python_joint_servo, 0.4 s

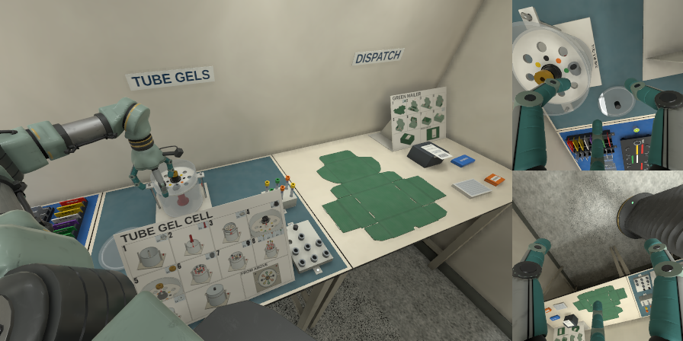R joints 6 115 19 106 -106 132 65, 307 -460 1346, 0 0 -100, 0 100 0, 142, tips 0 -82 147, 71 41 147, -71 41 147. L joints 114 91 -118 96 -123 105 -136, 343 583 1069, -1 -2 -100, -32 -95 2, 89, tips 0 53 147, 46 -26 147, -45 -27 147. Torso joints 505. Base. Head 33 40. Camera 94 47 1549, 64 41 -65, 54 -84 0
right.servo_j([0.098, 2.010, 0.337, 1.851, -1.857, 2.312, 1.133])
right.gripper.move(0.142)
right.move_thumb(0.000, -0.082, 0.147)
right.move_index(0.071, 0.041, 0.147)
right.move_middle(-0.071, 0.041, 0.147)
left.servo_j([1.991, 1.590, -2.057, 1.682, -2.145, 1.826, -2.378])
left.gripper.move(0.089)
left.move_thumb(0.000, 0.053, 0.147)
left.move_index(0.046, -0.026, 0.147)
left.move_middle(-0.045, -0.027, 0.147)
torso.move(0.505)
base.move(0.000, 0.000, 0.000)
head.move(0.572, 0.700)

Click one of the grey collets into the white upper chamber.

right.servo_j([0.093, 2.011, 0.339, 1.850, -1.856, 2.309, 1.134])
left.servo_j([1.975, 1.617, -2.061, 1.717, -2.156, 1.791, -2.351])
left.gripper.move(0.091)
left.move_middle(-0.046, -0.027, 0.147)
